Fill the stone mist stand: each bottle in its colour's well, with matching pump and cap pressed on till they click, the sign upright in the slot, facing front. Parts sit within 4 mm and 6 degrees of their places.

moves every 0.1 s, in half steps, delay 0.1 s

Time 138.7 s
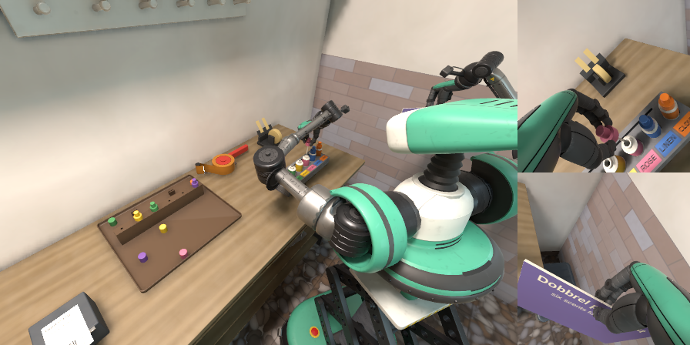C539 R671594463500600500500500600000t515539624i525551626m505553625r490543556l478542551e724600402 L558636473504600504554501416018t515470624i524437625m506438624r490457556l478458551e511608391

L503538501
Rt504519492i495488494m500492496 L504550499
L501554497t503479493m500508497
L501550497
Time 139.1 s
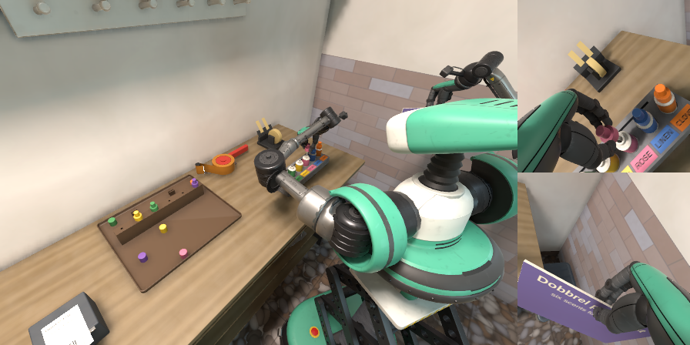C539 R671594463500600500500500600000t515539624i524551625m506553625r490543556l478542551e724600402 L559646473503600502554500416018t515470624i524437625m506438625r490457556l478458551e511613391

L499530498
hold
hold
hold
L500500500
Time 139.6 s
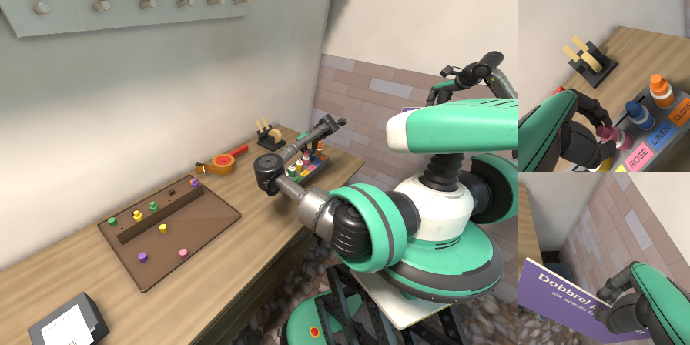C539 R671594463500600500500500600000t515539624i523551625m506553625r490543556l478542551e724600402 L559650473503600502554500416018t515470624i524437625m506437625r490457556l478458551e511614390

L503500501
L501502502
L498504501
L496506499
L497504499
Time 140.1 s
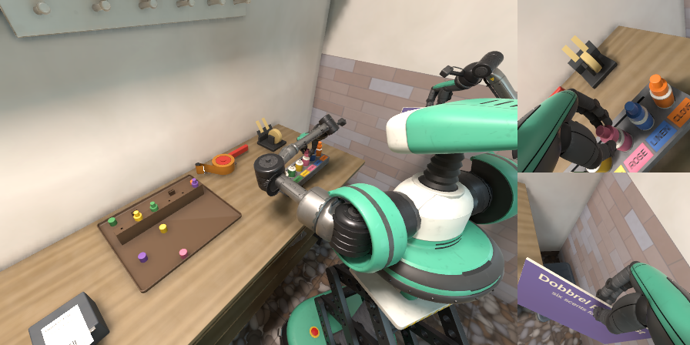C539 R671594463500600500500500600000t515539624i523551625m506553625r490543556l478542551e724600402 L559651474503600502554500416018t515470624i524437625m506437625r490457556l478458551e511615390

L497506499
L500510500
L500514500
L500520500
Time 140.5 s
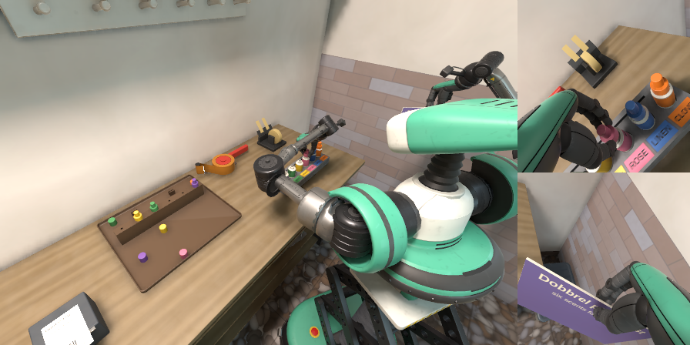C539 R671594463500600500500500600000t515539624i523551625m506553625r490543556l478542551e724600402 L559651474503600502554500416019t516470624i524437625m506437625r490457556l478458551e511615390

L499524498e499502498
L499526498
hold
Ri497489495 L497522499
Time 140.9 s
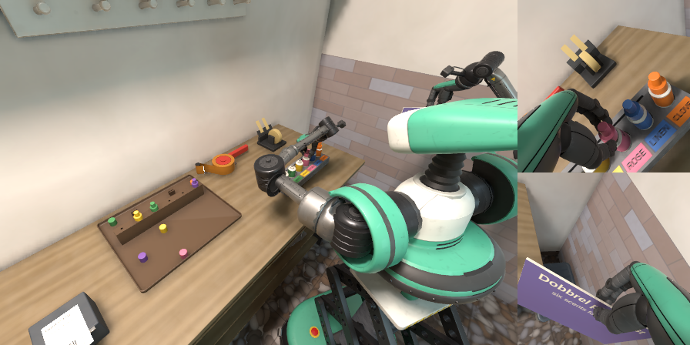C539 R672594463500600500500500600000t515539624i523551625m506553625r490543556l478542551e724600401 L559653474503600503554501416018t516470624i524436625m506438624r490457556l478458551e511615390

hold
hold
L497508497
L497498499
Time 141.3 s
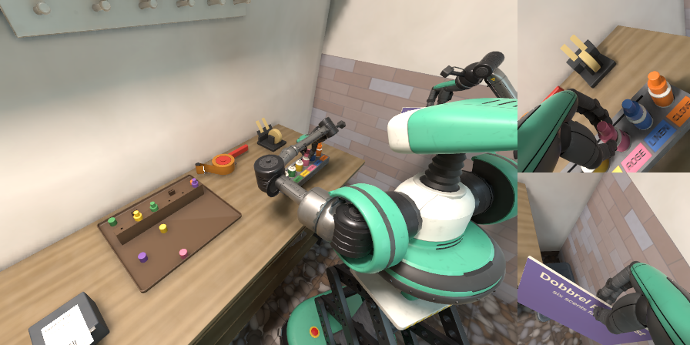C539 R671594463500600500500500600000t515539624i523552625m506553625r490543556l478542551e724600401 L559653474503600503554501416018t516470624i524436625m506438624r490457556l478458551e511615390

L497492499
L499484498
hold
L502492499
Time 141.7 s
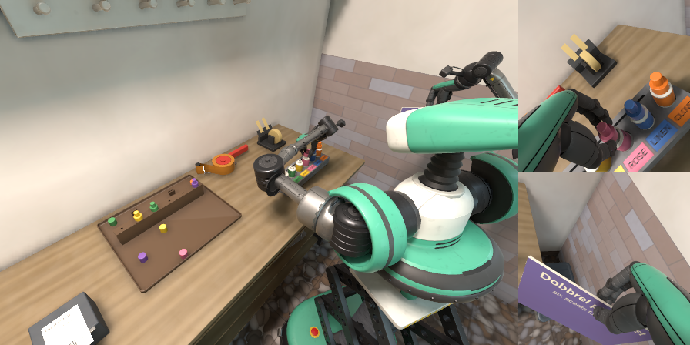C539 R671594463500600500500500600000t515539624i523552625m506553625r490543556l478542551e724600401 L559650473503600502554500416019t516470624i524436625m506437625r490457556l478458551e511614390

hold
hold
L497500499505500496500
L497500497510500492500
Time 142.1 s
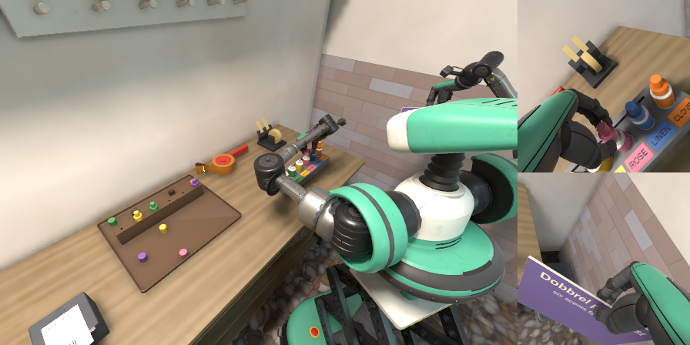C539 R671594463500600500500500600000t515539624i523552625m506553625r490543556l478542551e724600401 L559650474503600502554500416019t516470624i524436625m506437625r490457556l478458551e510614390

L499500496514498491500
L499498496516498490500
L499498496515500488500
L499500496513500489500
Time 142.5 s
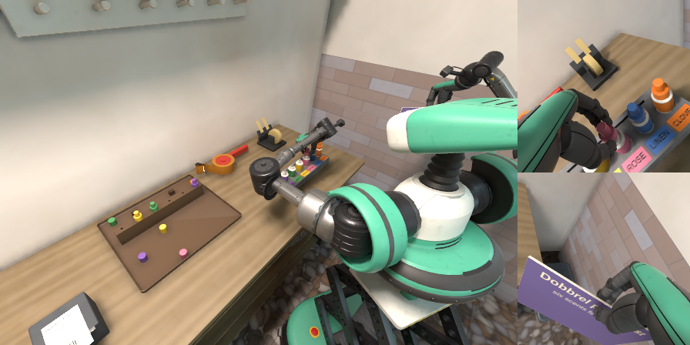C539 R671594463500600500500500600000t515539624i523552625m506553625r490543556l478542551e724600401 L559650473510599513555505416019t516470624i524436625m506437625r490457556l478458551e506617386

L499502496510500492500t501479493i498514495m500508497
L499504498
L499504498502500499500
hold
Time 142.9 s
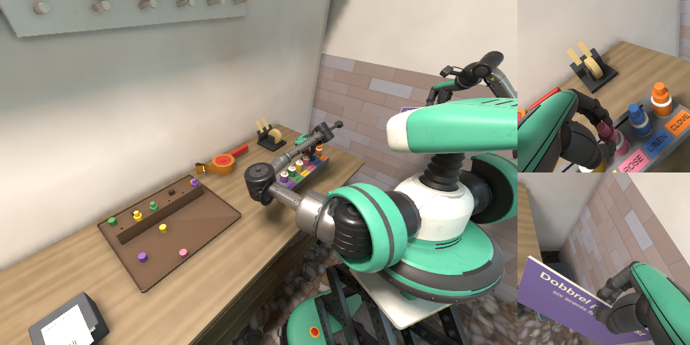C539 R671594463500600500500500600000t515539624i523552625m506553625r490543556l478542551e724600401 L558651473515597518555507417018t514470624i524437625m506437625r490457556l478458551e504619384

L500500500
Rt503519493
hold
L502500499
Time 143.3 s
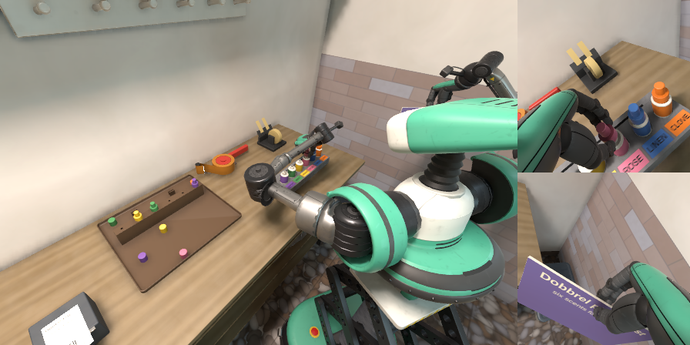C539 R671594463500600500500500600000t515539624i523552625m506553625r490543556l478542551e724600401 L558651473515597518555507417018t514470624i524437625m506437625r490457556l478458551e504619384

L502502499
L499504498
L497504499t504479494
L498504501
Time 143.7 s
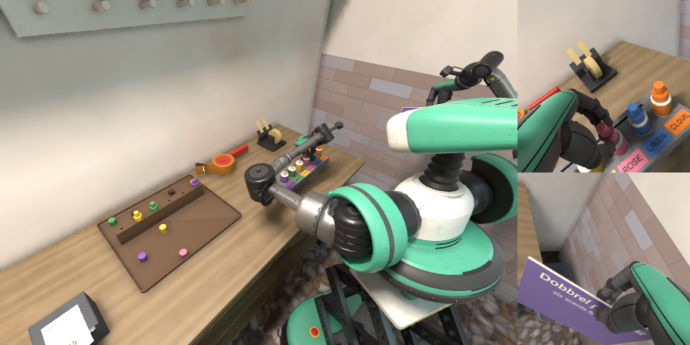C539 R671594463500600500500500600000t515539624i523552625m506553625r490543556l478542551e724600401 L558652473515597518555507417018t514470624i524437625m506437625r490457556l478458551e504619384

L498504501
L500504500
L500504500
hold
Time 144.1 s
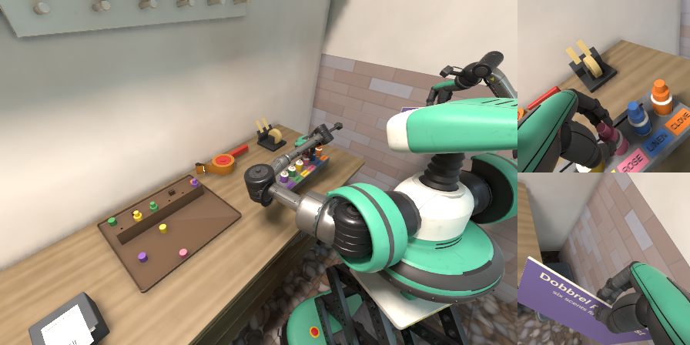C539 R671594463500600500500500600000t515539624i523552625m506553625r490543556l478542551e724600401 L558652473515597518555507417018t515470624i524437625m506437625r490457556l478458551e504620383

Ri498489496
L499500498
hold
hold
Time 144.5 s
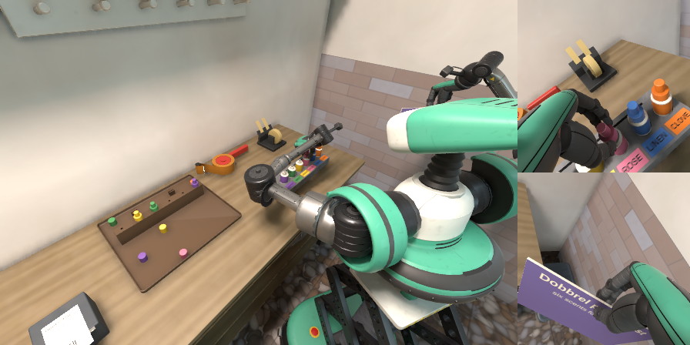C539 R671594463500600500500500600000t515539624i523552626m506553625r490543556l478542551e724600401 L558653473515597518555507417018t515470624i524437625m506437625r490457556l478458551e504620383

L500502500
L502504499t503484495i498510497m500506498
Lt501494498i499503499m500502499
Lt500501500i500499500m500499500
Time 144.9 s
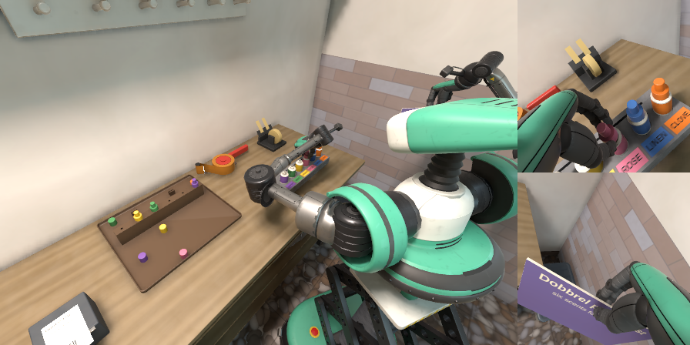C539 R671594463500600500500500600000t515539624i524552626m506553625r490543556l478542551e724600401 L559653473515597518555507417019t515471624i524436625m506437625r490457556l478458551e504620383

Lt500501500i500499500
Lt500502500i500498500m500498500
Lt500502500i500498500m500497500
Lt500506500i500494500m500494500r500501501l500501501
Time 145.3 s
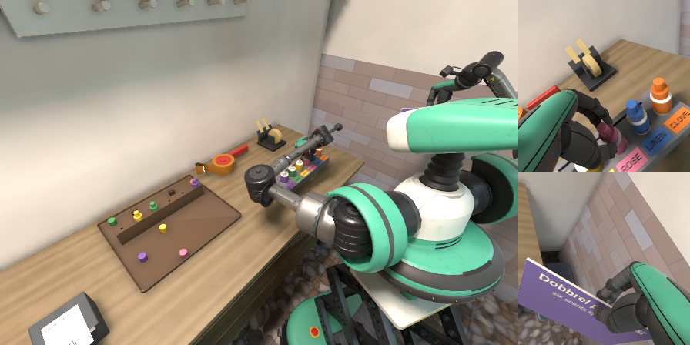C539 R671594463500600500500500600000t515539624i524552626m506553625r490543556l478542551e724600401 L559653473515597518555507417024t515473624i524434625m506435625r490457556l478458551e504620383

Li500494500m500493500r500503503l500500503
Lt500504500i499496500m500495500r500502506l500501503
Ll501502506
Lr500500503
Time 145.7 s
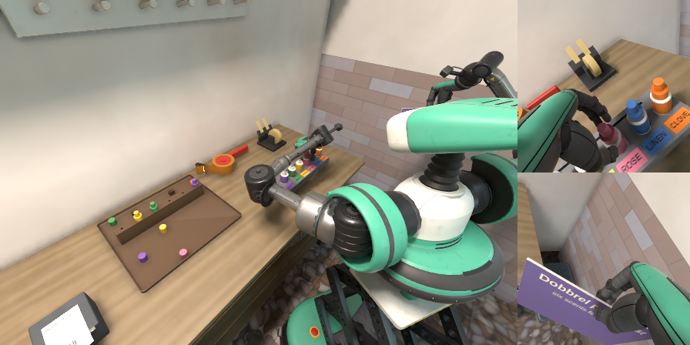C539 R671594463500600500500500600000t515539624i524552626m506553625r490543556l478542551e724600401 L559653473515597518555507417035t515478625i524428625m506428625r490460561l478460555e504620383

L500498500495500504500r500500502l500500503
L500496500490500508500r500500502l500500502
L501496502487500511500r500500502e516480520
L503496501486500514500r500500502
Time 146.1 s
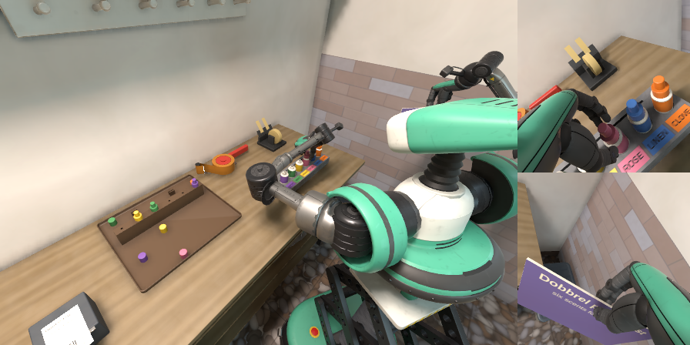C539 R671594463500600500500500600000t515539624i524552626m506553625r490543556l478542551e724600401 L558653473510599513555505416036t515479625i524428625m506428625r490460564l478461559e506618386

L501496502487500511500r500500502l501500501
L503496501488500508500
hold
Lr500500501
